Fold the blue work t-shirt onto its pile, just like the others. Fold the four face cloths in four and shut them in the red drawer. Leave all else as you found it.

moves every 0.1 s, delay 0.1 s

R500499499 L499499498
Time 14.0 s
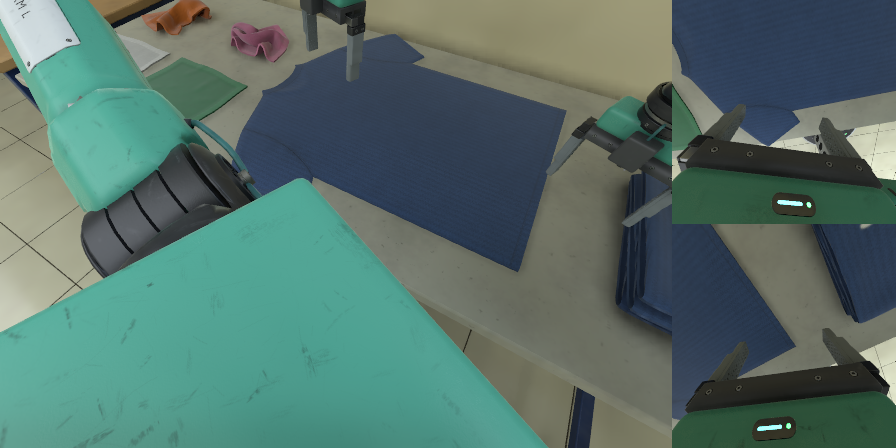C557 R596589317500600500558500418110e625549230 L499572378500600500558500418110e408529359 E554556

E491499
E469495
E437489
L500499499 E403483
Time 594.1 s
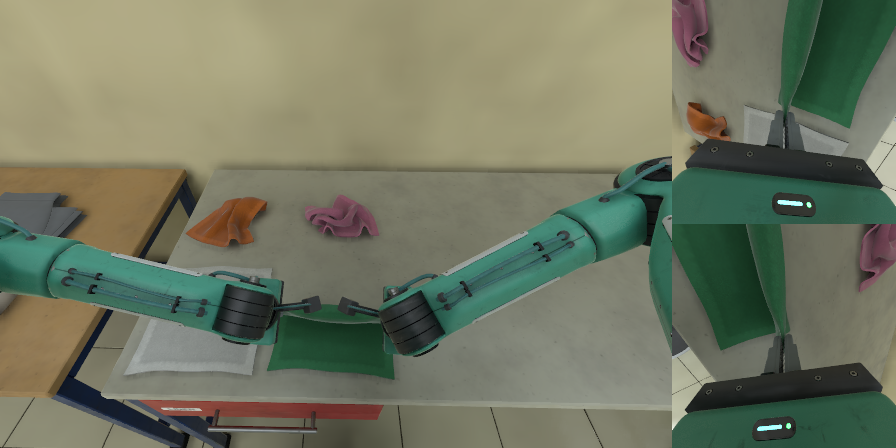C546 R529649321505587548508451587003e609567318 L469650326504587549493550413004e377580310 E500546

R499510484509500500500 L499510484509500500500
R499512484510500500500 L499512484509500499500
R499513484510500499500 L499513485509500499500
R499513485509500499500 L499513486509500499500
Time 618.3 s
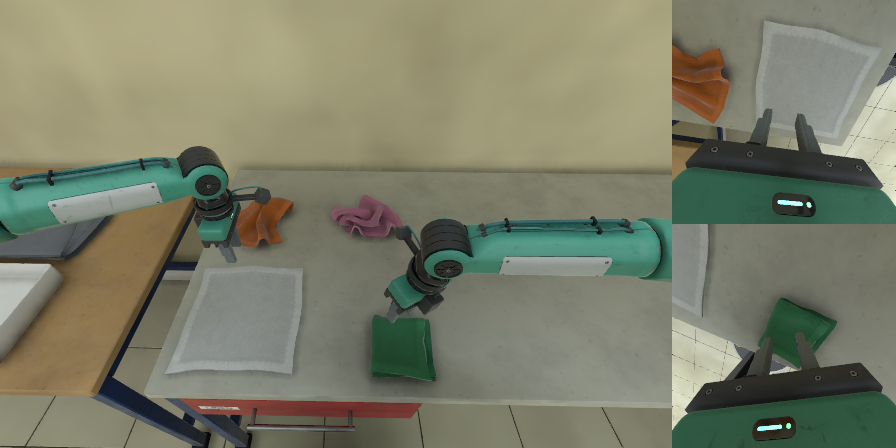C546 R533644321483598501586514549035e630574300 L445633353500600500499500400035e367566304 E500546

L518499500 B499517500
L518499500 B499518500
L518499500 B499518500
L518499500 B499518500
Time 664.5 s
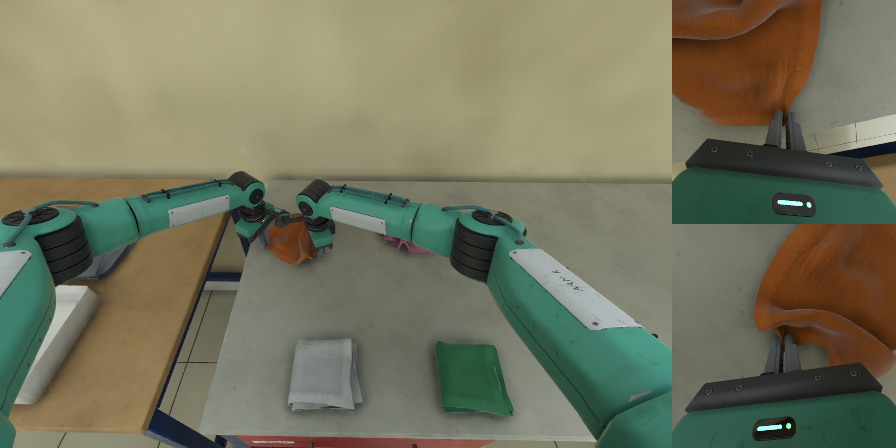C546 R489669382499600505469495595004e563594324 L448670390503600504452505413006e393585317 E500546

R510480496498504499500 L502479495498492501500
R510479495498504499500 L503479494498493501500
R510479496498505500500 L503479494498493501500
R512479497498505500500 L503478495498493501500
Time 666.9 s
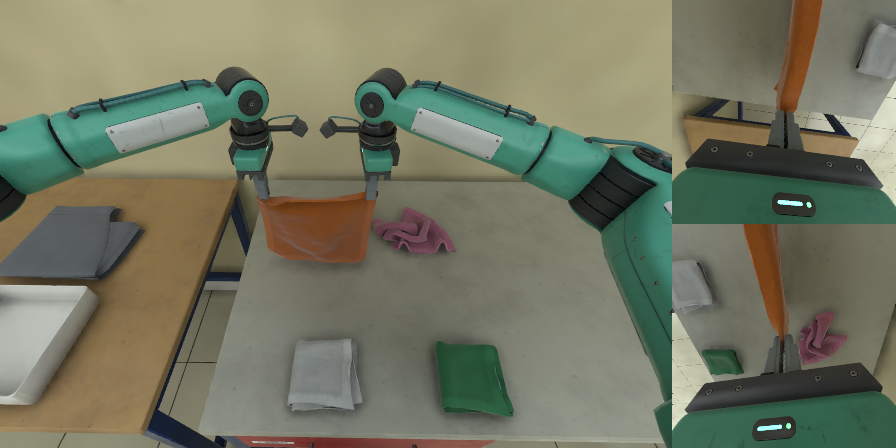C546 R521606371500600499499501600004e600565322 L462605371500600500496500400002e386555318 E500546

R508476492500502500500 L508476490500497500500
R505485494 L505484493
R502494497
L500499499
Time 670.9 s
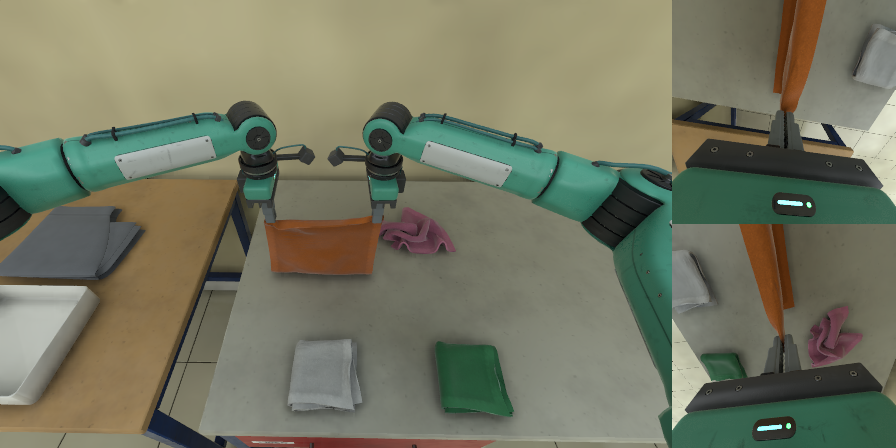C546 R523622364501600500500500600004e605574319 L464622364500600500500500400002e384564316 E500546

R501515483 L500515482
R500513482 L500514482
R500513481 L501512481
R501512480 L501512480
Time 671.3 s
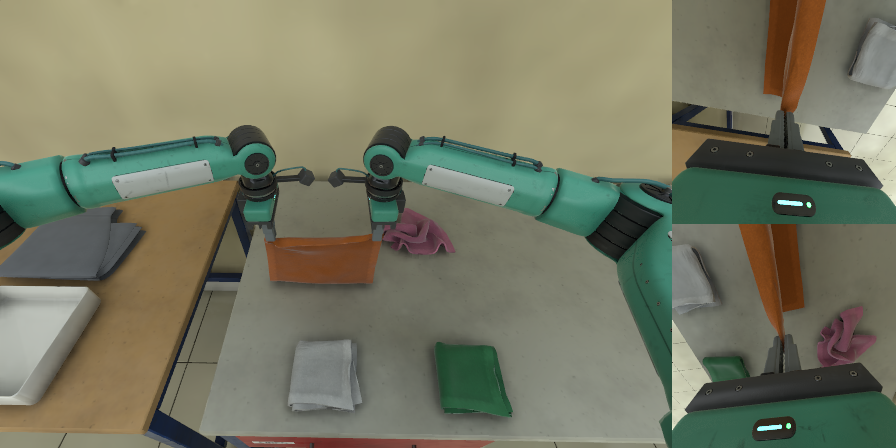C546 R523628357501600500500500600004e608578317 L464628357500600500500500400002e381567314 E500546

R501512480 L500512480
R500511480 L500512480
R500511480 L500511481
R500511481 L501511481e495504497
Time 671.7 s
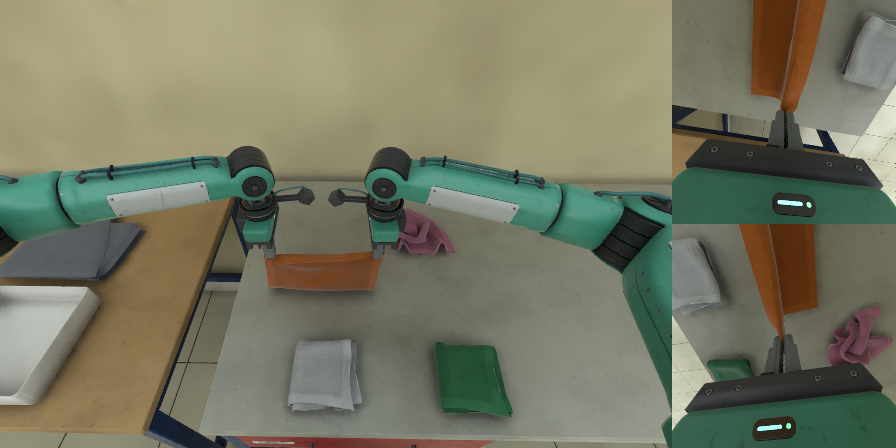C546 R523634349501600500500500600004e610582315 L464634349500600500500500400002e379570312 E500546

R501511482e505506497 L501510482
R501510482e504504497 L500510482
R500509482e505505496 L500510481
R500510481e504507496 L500510481
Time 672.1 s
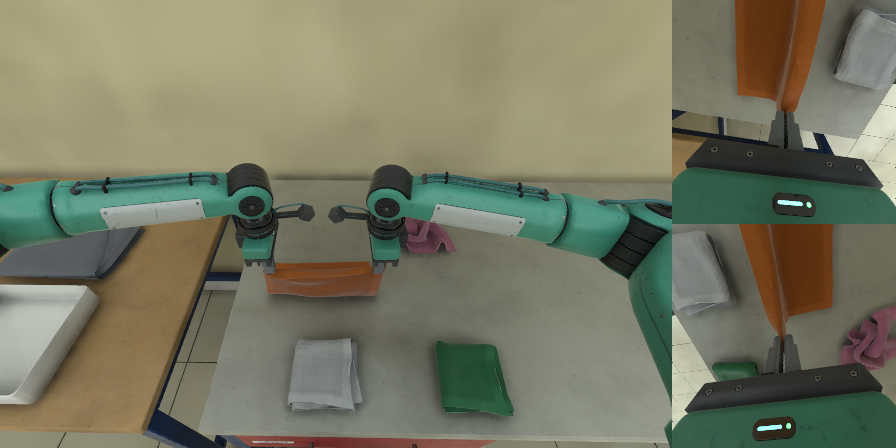C546 R523637343501600500500500600004e612582314 L464637343500600500500500400002e378570311 E500546

R500510482 L500509483
R500509484 L500509484
R500508484 L500509484
R501507485 L500507485
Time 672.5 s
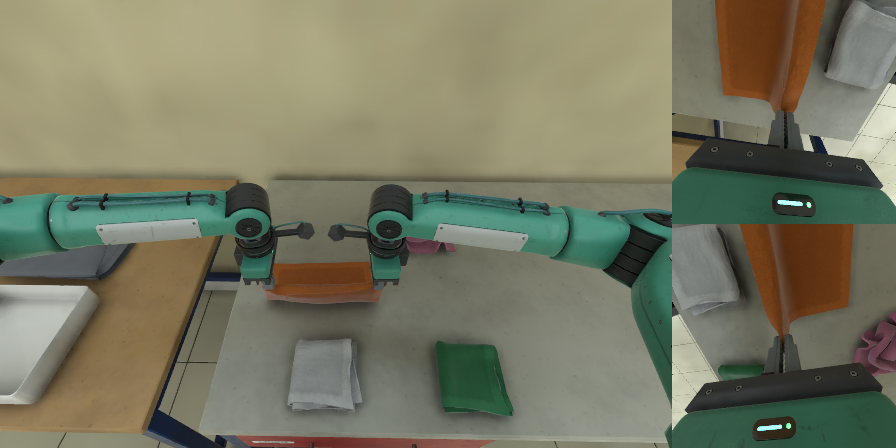C546 R523642335501600500500500600004e613586312 L464642335500600500500500400002e376573310 E500546

R501507486 L501506486
R500507487 L501506487
R500506488 L500506488
R500505489 L500506488
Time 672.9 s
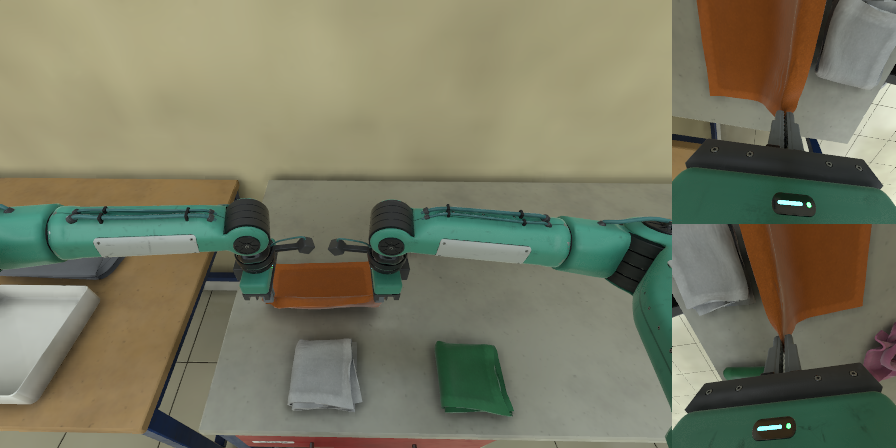C546 R523645330501600500500500600004e614588311 L464645330500600500500500400002e375575309 E500546

R501504490 L500505489
R500503493
R500501496 L500500497
hold
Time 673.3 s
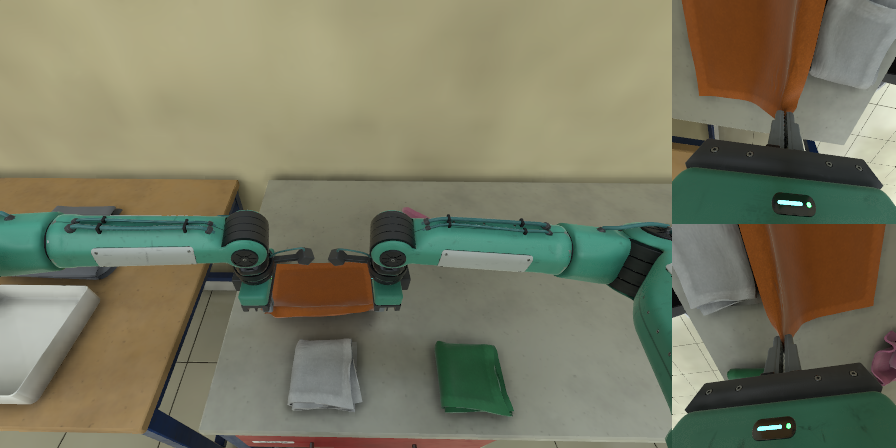C546 R523647327501600500500500600004e614589310 L464647327500600500500500400002e375576308 E500546

hold
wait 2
R501499500
hold
hold
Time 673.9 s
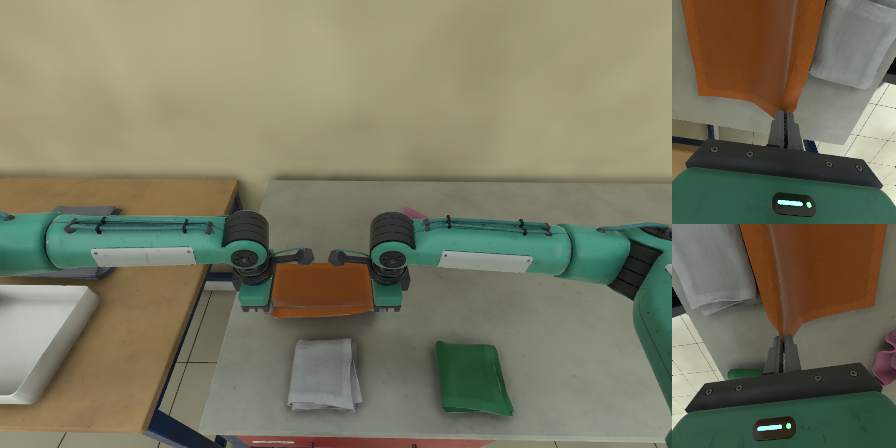C546 R523647327501600500500500600004e614589310 L464647327500600500500500400002e375576308 E500546

hold
R499499491500500501500 L499500491
R497499483 L498500483
R497499480 L497500480
R497499482 L497499483
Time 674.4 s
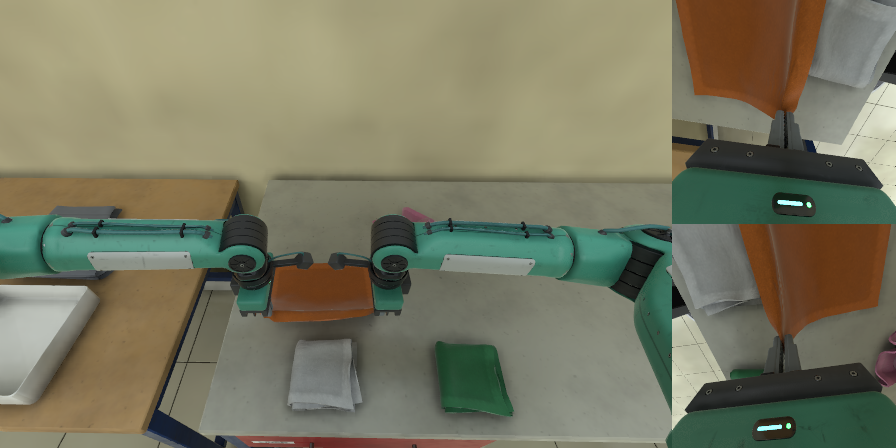C546 R523647323500600500500500600004e614590310 L463647322500600500500500400002e373577307 E500546

R497499486 L497500487500500500500
R497499489 L497500490
R498499492499501501500 L498499492
R498499495 L498499495
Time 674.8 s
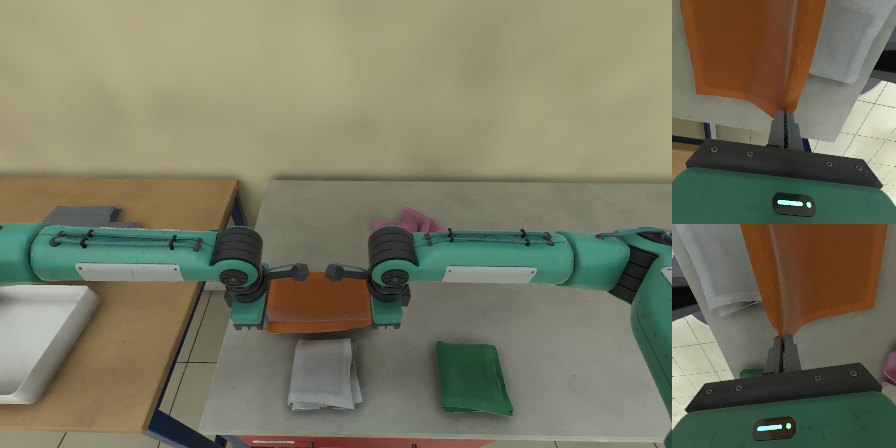C546 R521647317500600500500500600004e614591310 L462647318500600500500500400002e372578305 E500546

R499499499498500500500 L499499499498500500500
R499499503497500500500 L499499503496500500500
R499499507495500500500 L499498507495500500500
R499498509495500500500 L499498509496500500500e502496503
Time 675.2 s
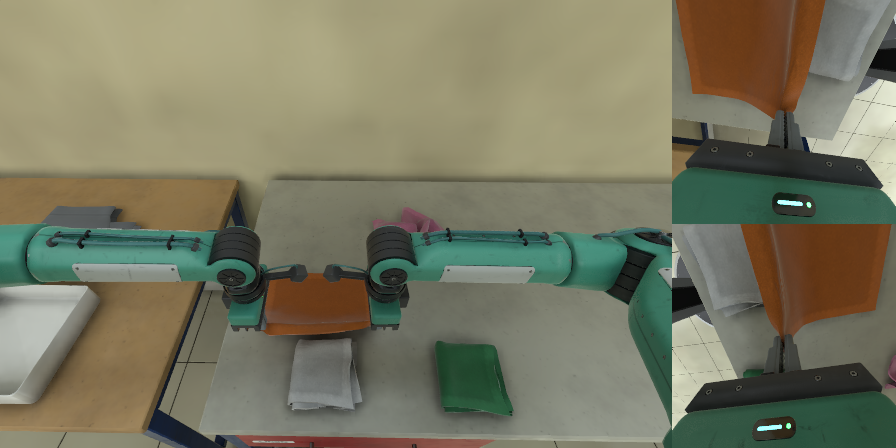C546 R521647318499600497500503600004e613591310 L461647318500600496499496400002e372577305 E500546

R500498512495500500500 L499498512496500500500e503495504
R500498513496501500500 L500498513495500500500
R499499514496501500500 L500498514495500500500
R499499513495500500500 L500498513495500500500
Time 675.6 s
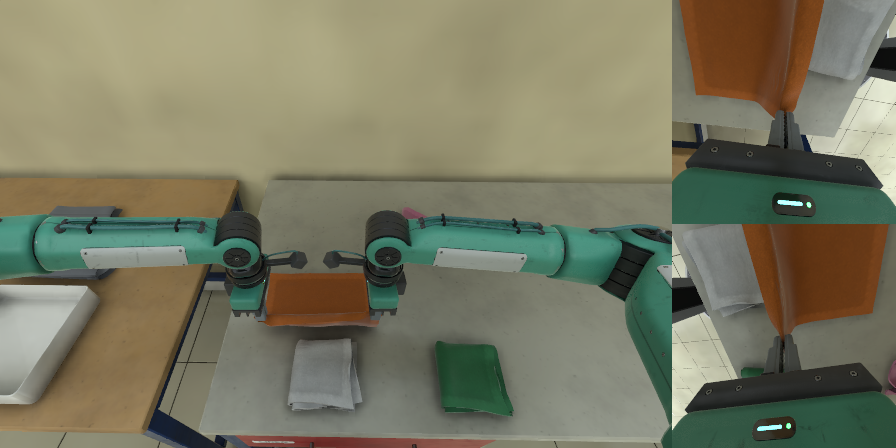C546 R521646323499600490501510600004e612591311 L461646323500600490499490400002e373576307 E500546

R500500513493500500500 L499499513494499500500
R500501513491500500500 L499501513492499500500
R500502514491500500500 L500503514491500500500
R500504515491500500500 L500504515490500500500
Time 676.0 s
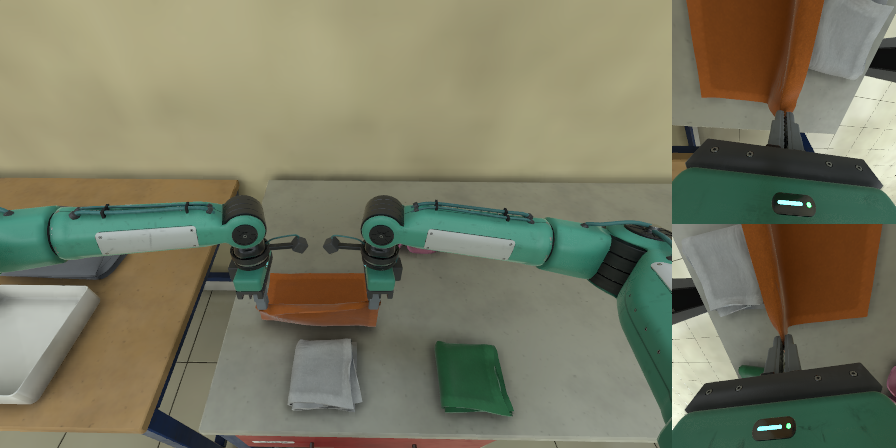C546 R520647329499598479501521598004e609591313 L461647329501598479500479402002e376577309 E500546

R500505515491500500500e488501506 L500505515490500500500
R500506514490500500500e486501507 L500506515491500500500
R500507515490500499500 L500506514491500500500
R500507515490500500500 L500507515491500500500
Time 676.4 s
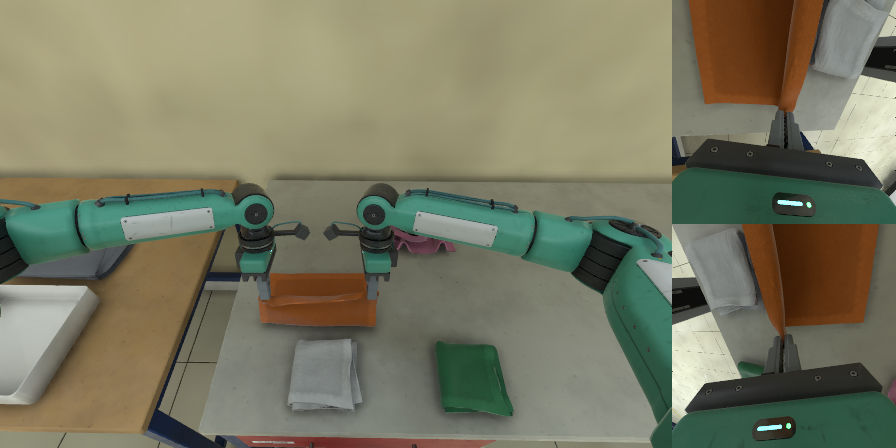C546 R520649336499594465501535594004e604591315 L461649336501594466500466406002e381579312 E500546

R501508515490500500500 L500508515490500501500
R501510515490500500500 L501510515489500501500
R500512515489500500500 L501511516489500500500
R500513515489500500500 L500513516489500500500
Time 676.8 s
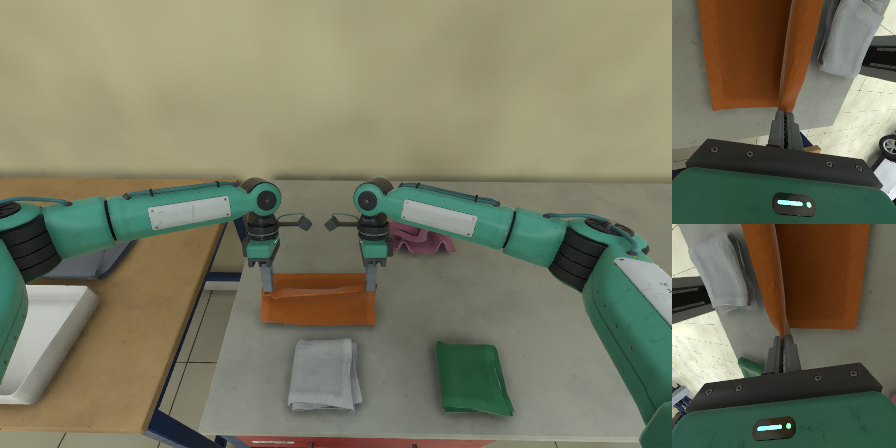C546 R520653343499588452500548588004e596594317 L461653343500588452500452412002e389583316 E500546

R500514514489499499500 L500513515489501500500e528511511
R500514513490499499500 L500514512490501500500e529511511
R501513511492500500500 L500513510492500500500e526510509
R501512509494500500500 L500512509494500500500
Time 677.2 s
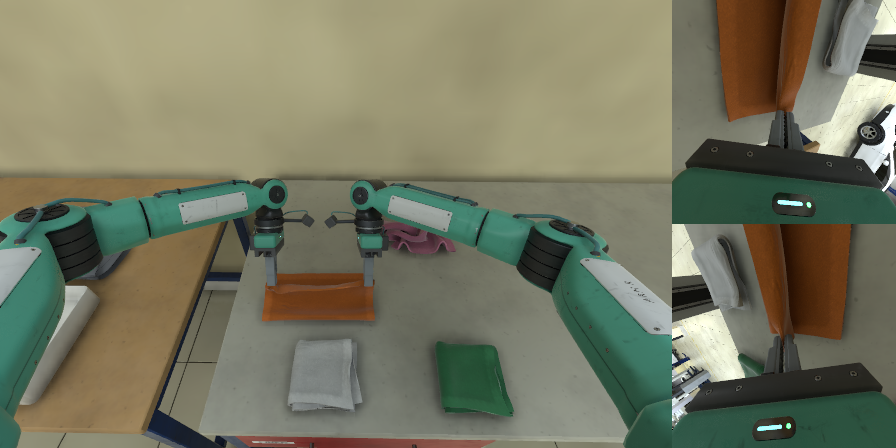C546 R520659349499579439500561579004e586597319 L461659349500579439499439421002e400587320 E500546

R501512507495500500500 L500511508496500500500
R500512507496500500500 L500512507496500500500
R500512506496500499500 L500513506495500500500
R500511505496500499500 L501512505496500500500
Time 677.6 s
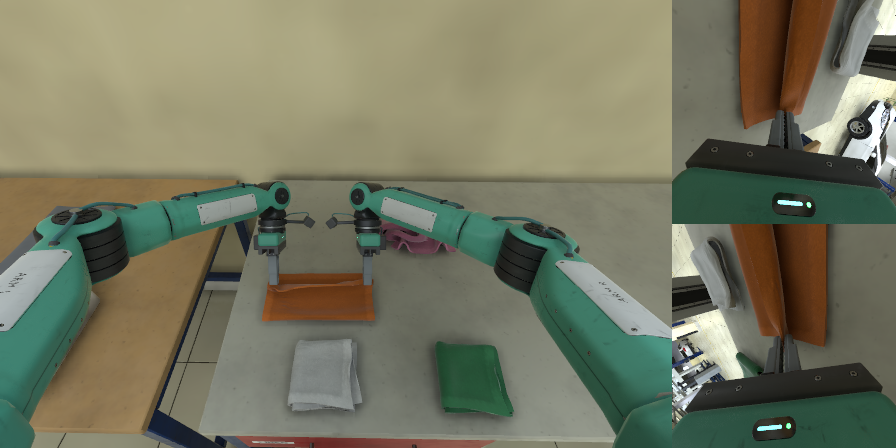C546 R520664353499574433500567574004e578600320 L461664353500574433499433426002e407591321 E500546

R500507502497500500500 L500507502498500501500
hold
L500498498500500500500
hold
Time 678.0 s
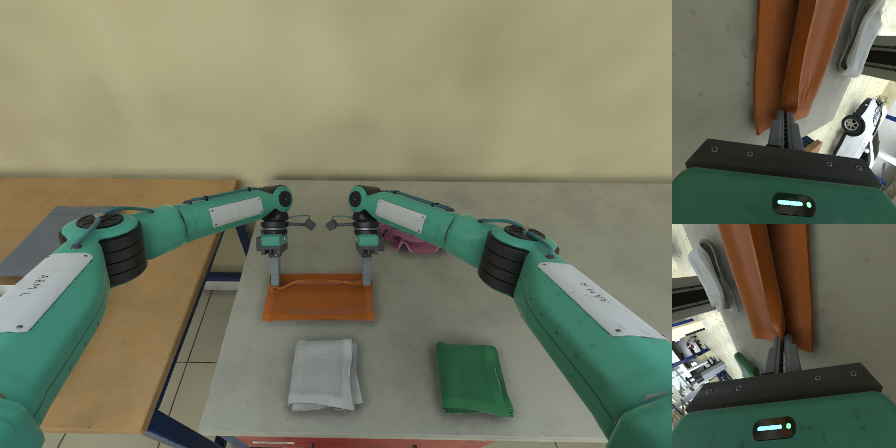C546 R520667354499572431500569572004e575601320 L461667354500572431500431428002e410593321 E500546

L500499499
L500500500
R501500500 L500501501
R501501502500500500510 L500501502500500500510
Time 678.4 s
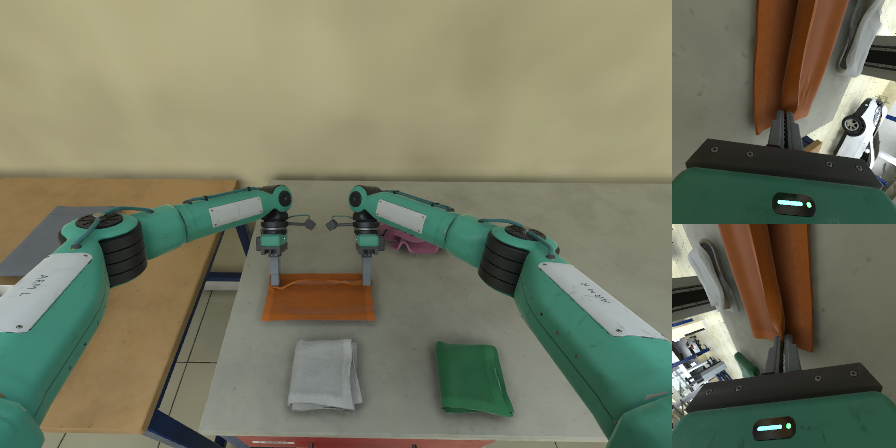C546 R520667354499572431500569572004e575601320 L461667354500572431499431428002e410593322 E500546

R500501502500500500504 L500500502500500500506
R500500501500500500508
R500499499 L501498500500500500494
R500497499500500500507 L501497499500500500511
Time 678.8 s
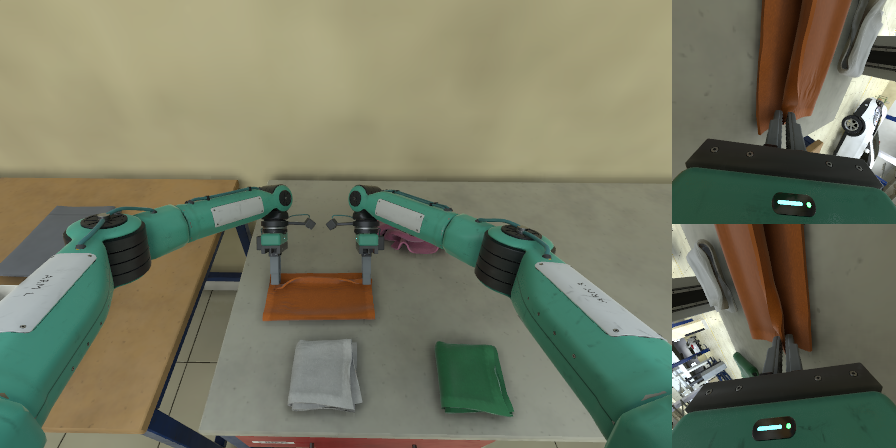C546 R520668355499572431500569572011e573601320 L461668355500572431499431428007e411593322 E500546

L501497500
R500499500 L500497501500500500503
R500497502501499500500 L500497503501500500500
R500496505503499500500 L500497504503500500500
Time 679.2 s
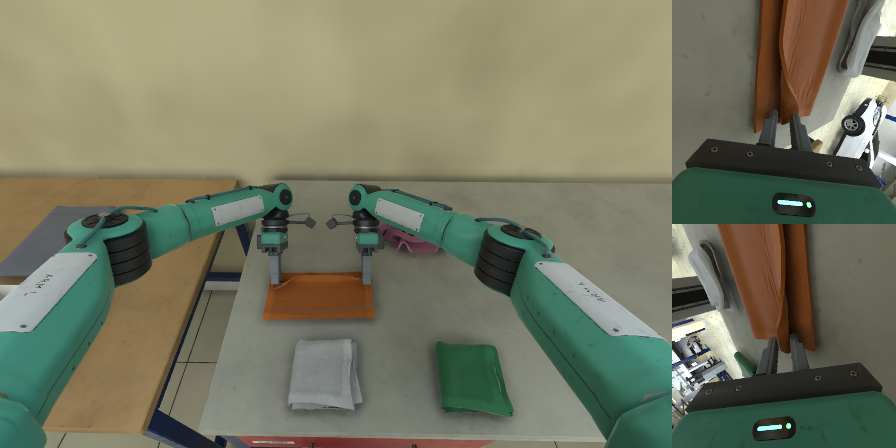C546 R520667355499572430500570572018e573600321 L461667356500572431499431428019e412593322 E500546

R500496508504500500500 L500496507503500500500
R501496510504500500503 L500495510503500500500
R501495512504500500500 L500495512504500501500
R501495512504500499500 L500495511504500501503
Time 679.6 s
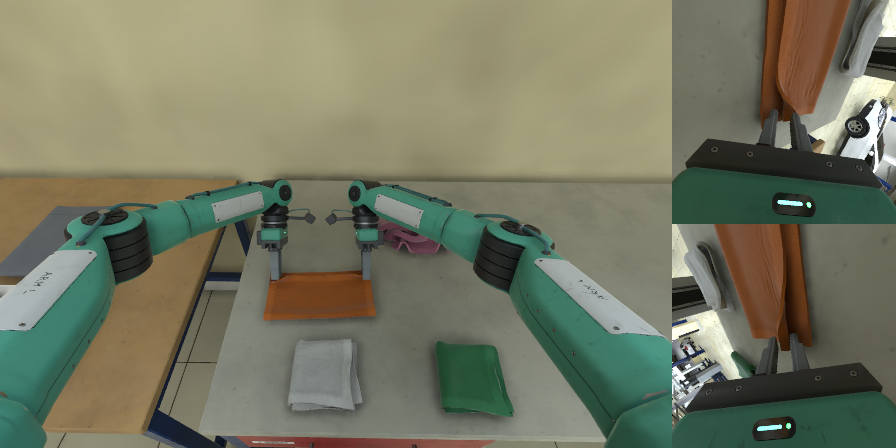C546 R520666359500575434500566575021e572598322 L461666360500575434499434425019e413591323 E500546

R500494509504500499500 L500494509504500500500
R500493505504500500503 L500494506504500500506
R500491502509500500500e514491502 L500491502508498501500e489489500
R501490499513500500500e526489501 L501488499513497502500
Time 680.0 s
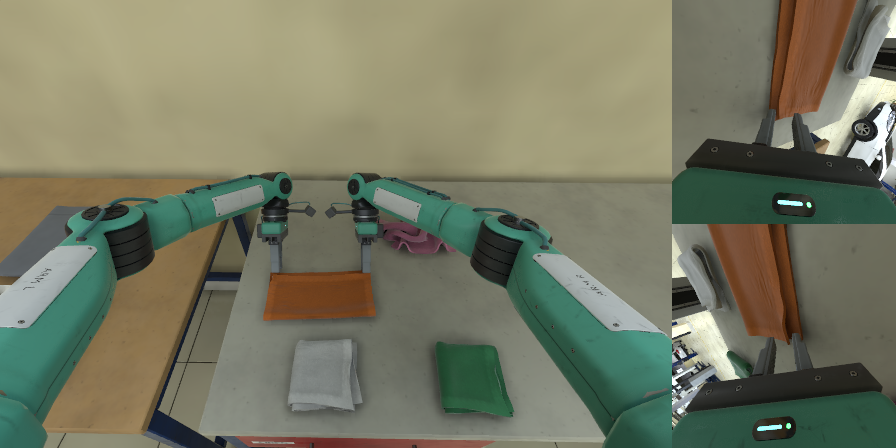C546 R520664363500578438500562578024e571597322 L461664363500578438500438422025e413590323 E500546

R503486497516500501500 L501483497516496502500
R503483497516500501505 L502481497516495501505
R504480498516500501500 L502479497516495501500
R504481498515500500500 L503478497516495502503
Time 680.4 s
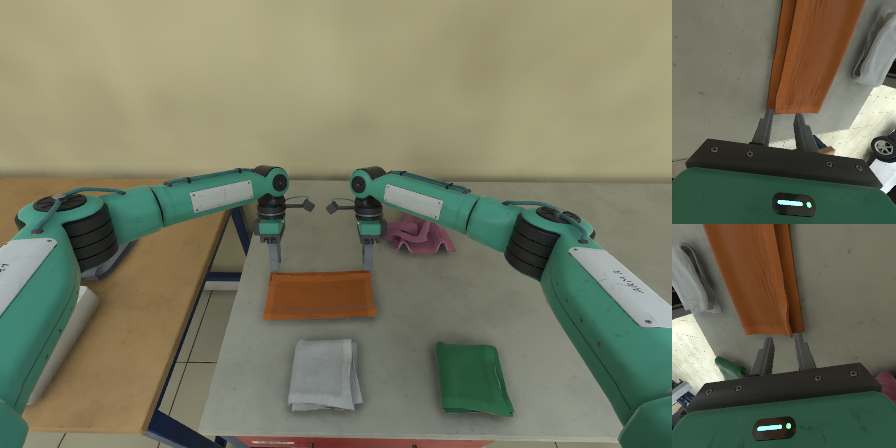C546 R521658363500591458500542591029e589590321 L461657363501591458506458409030e398581321 E500546

R506480498516500500500 L503479496516495502500
R506481497516500501504 L504481495515496501503e482483494
R507483497515500501500 L504486495515496501500
R508485498514500500500 L505490496514495502500
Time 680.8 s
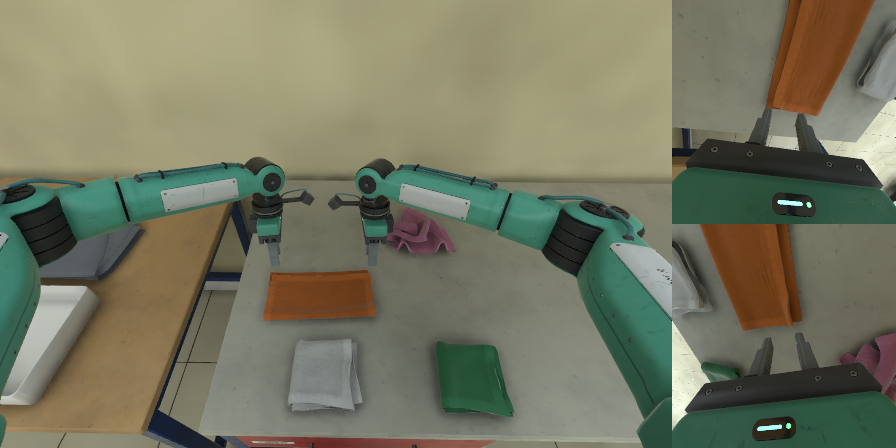C546 R523650362500598480500520598033e600585319 L463649362501598480513480403036e389574318 E500546

R511489499510500500500 L506495495510491502500
R514491501505500500500 L510498495505486501500
R520492502502500500500 L514499495502484501500
R525492503502500500500e517492493 L518499494501484501500
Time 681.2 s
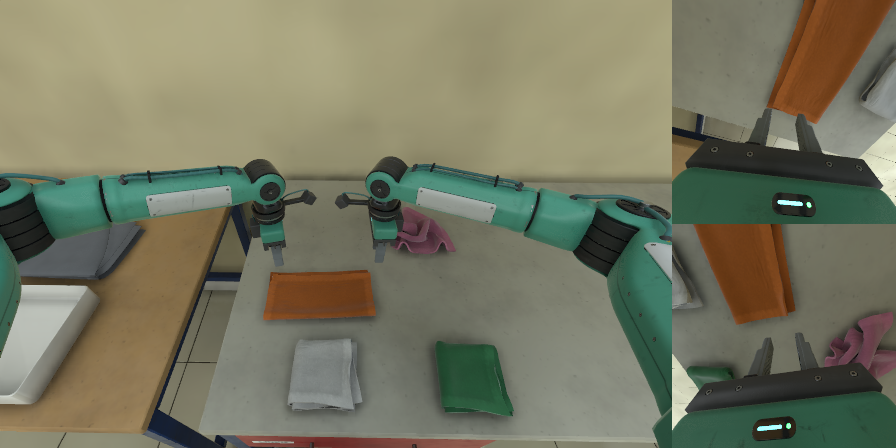C546 R527646362500600492500508600033e606583317 L465647360501600492526492404036e388573318 E500546

R530493504502500500500e520492491 L522499492502484501500
R532493505502500500500e520493490 L525499492502484501500
R534494505502500500500e521495488 L527500492502484501500
R535494506502500500500e521495487 L528499492502484501500
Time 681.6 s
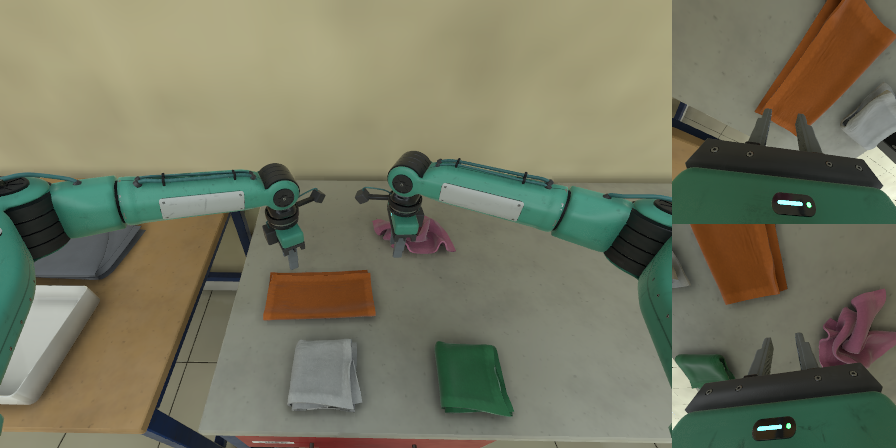C546 R541643364500600496500504600033e617580311 L475647358501600495550496413036e394574321 E500546

R536495506502500500500e520495487 L529499492502485500500
R535494505 L528499492502485500500
R532493505502500500500 L527499493502484501500
R528493505 L525499493501484501500
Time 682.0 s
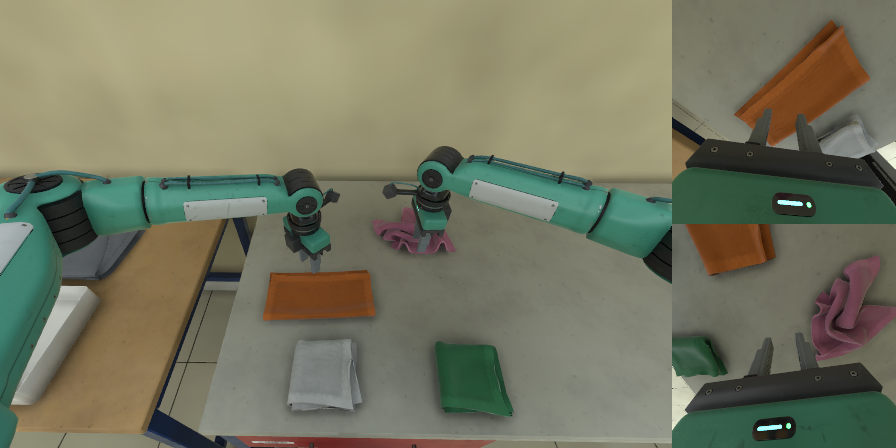C546 R553642367500600498500502600033e623578306 L485648355501600498566498425036e400575323 E500546

R525494505 L523500494501484501500
R523493505501500499500 L522502494501484501500e522502507
R522493505 L522504494501484502500
R522493505 L521505494501484502500
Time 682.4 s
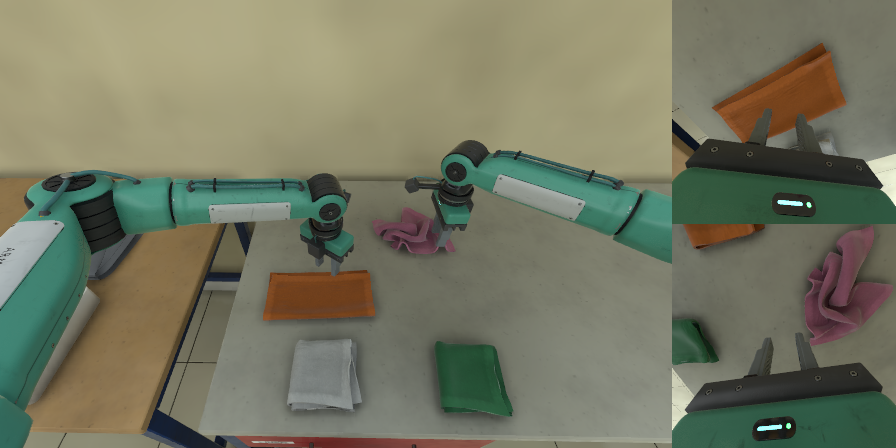C546 R566639369500600500500500600033e630576301 L497648352499600500583501445036e412576327 E500546

R521493505 L521508494501484502500
R520493505 L521510494501484502500
R519493505 L521512493500484502500
R519493505e503494498 L521513494501484502500
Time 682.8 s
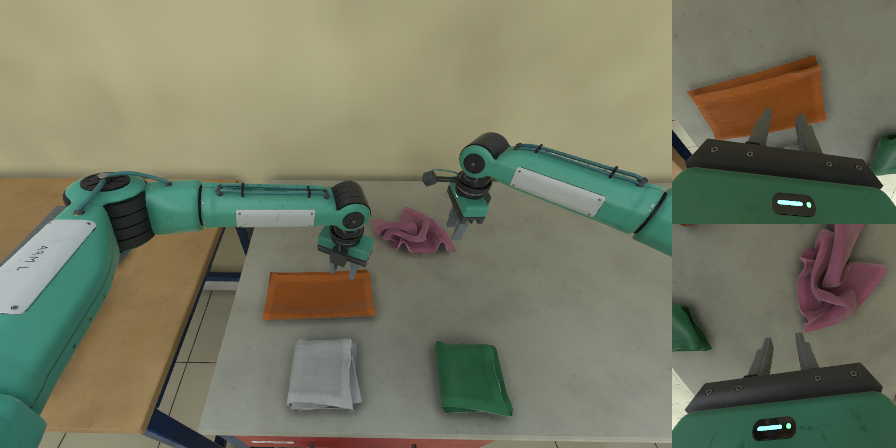C546 R574636371500600500500500600033e632575299 L505651351496600500593504463036e419579328 E500546

R517493505 L521514494501485502500
R517492506500500500500 L521515494501485501500
R516493506 L520517494501484501500
R514493505 L519515495501485502500
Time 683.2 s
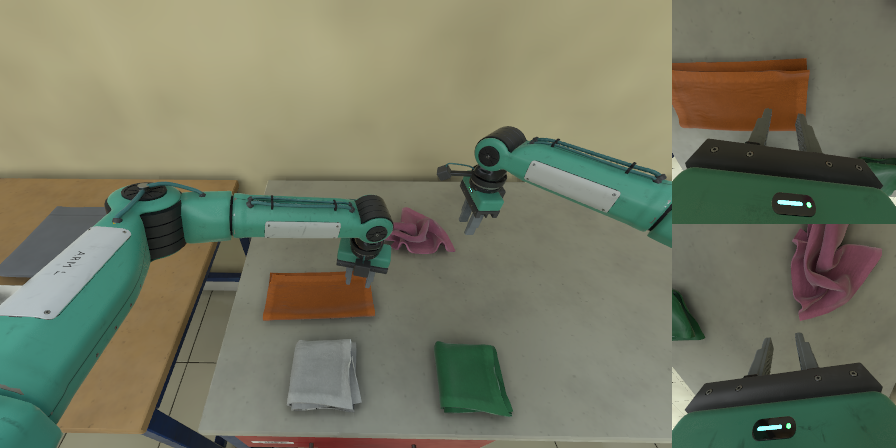C546 R583634374500600500500500600033e634573297 L515659348493600500599507488036e432586328 E500546

R509495502 L512510496500491501500
R503497500
L499499499
hold
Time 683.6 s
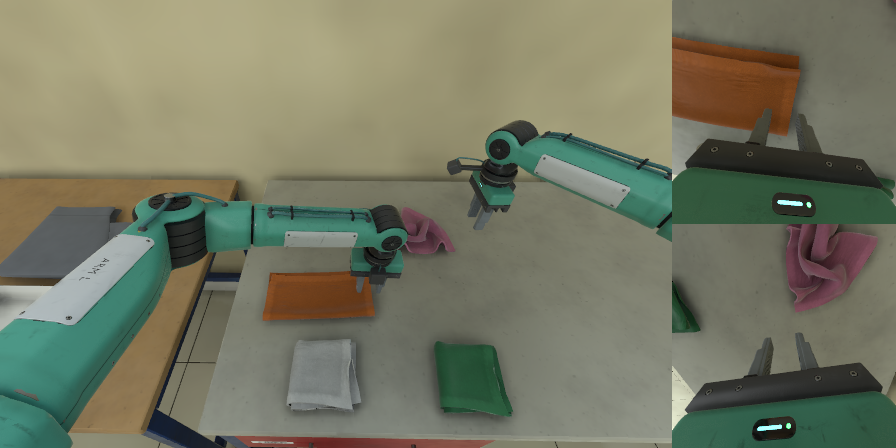C546 R586633376500600500500500600033e635572296 L519663347491600499600509499036e435588327 E500546

hold
hold
R499499499
L499499500
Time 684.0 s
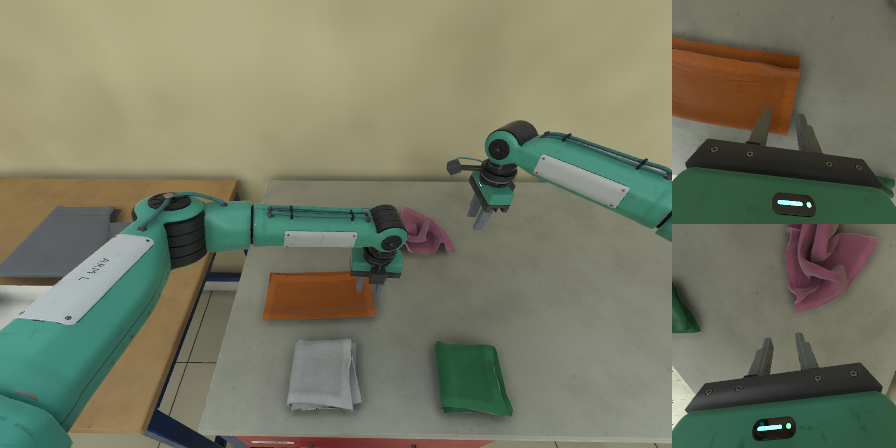C546 R586633376500600500500500600033e635572296 L519663347492600499600508499036e436588327 E500546

hold
hold
hold
L498504501501499500500
L498508504
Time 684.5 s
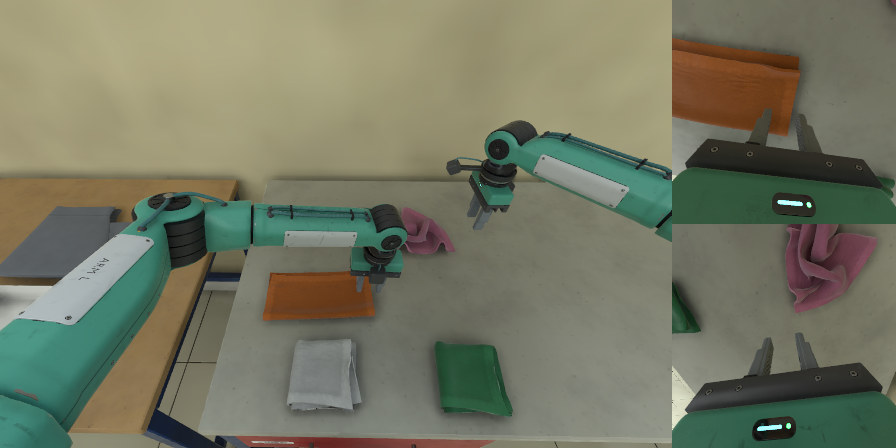C546 R586633376500600500500500600033e635572296 L519663348492600499600508499036e436588327 E500546

L497511505500498500500e505502500
L497510505e505503500
L498510505501499500500
R498498498 L498509505501499500500
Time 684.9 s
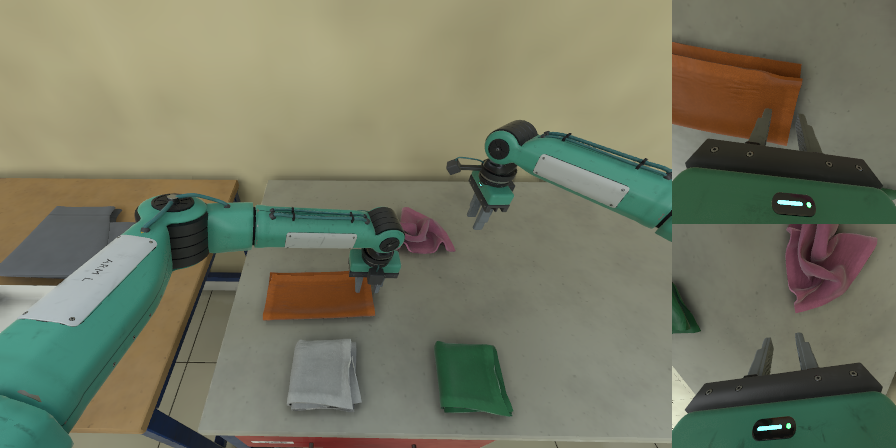C546 R586633376500600500500500600033e635572296 L519666350491600499600509501036e436588327 E500546

L498505503
hold
hold
hold
